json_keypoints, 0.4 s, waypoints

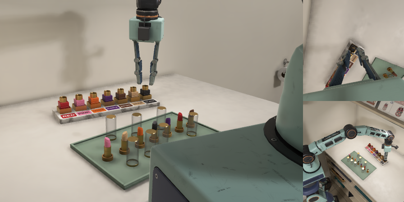R 718 -129 86, 6 -5 -100, -60 -80 0, 27. Camera -92 263 328, 84 -43 -34, -44 -90 4
{"arm": {"points": [710.0, -123.2, 205.2, 731.7, -109.8, 85.6, 703.8, -147.5, 85.6]}}

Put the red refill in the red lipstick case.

{"arm": {"points": [637.0, -122.4, 242.9, 650.7, -103.2, 123.0, 633.6, -146.9, 123.2]}}
